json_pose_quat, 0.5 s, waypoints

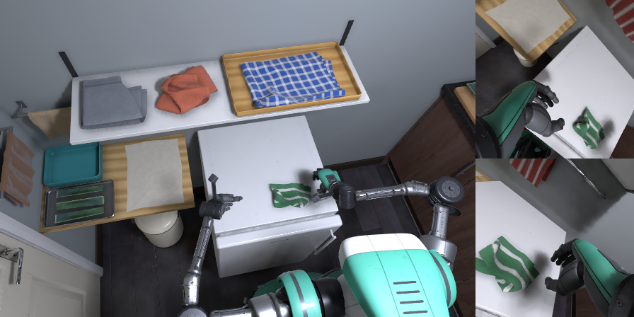R 475 -39 138, 14 2 -99, 99 -1 14, 35, tips 15 22 124, 21 72 125, 4 72 125, -13 73 122, -27 74 110. L 463 308 175, 18 -81 -56, -44 -57 69, 34, tips 15 -22 124, 21 -71 125, 4 -71 125, -12 -72 121, -27 -74 109. Base. Camera 19 432 1360, 45 -13 -88, -19 -98 4
{"right": {"position": [0.475, -0.039, 0.138], "rotation": [0.045, 0.708, 0.702, 0.057], "gripper": 0.035, "thumb": [0.015, 0.022, 0.124], "index": [0.021, 0.072, 0.125], "middle": [0.004, 0.072, 0.125], "ring": [-0.013, 0.073, 0.122], "little": [-0.027, 0.074, 0.110]}, "left": {"position": [0.463, 0.308, 0.175], "rotation": [0.434, 0.867, -0.163, 0.185], "gripper": 0.034, "thumb": [0.015, -0.022, 0.124], "index": [0.021, -0.071, 0.125], "middle": [0.004, -0.071, 0.125], "ring": [-0.012, -0.072, 0.121], "little": [-0.027, -0.074, 0.109]}, "base": [0.000, 0.000, 0.000]}

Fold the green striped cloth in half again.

{"right": {"position": [0.492, -0.087, 0.138], "rotation": [0.004, 0.719, 0.687, 0.102], "middle": [0.004, 0.072, 0.126], "ring": [-0.013, 0.072, 0.122]}, "left": {"position": [0.497, 0.238, 0.161], "rotation": [0.274, 0.862, -0.397, 0.157]}}
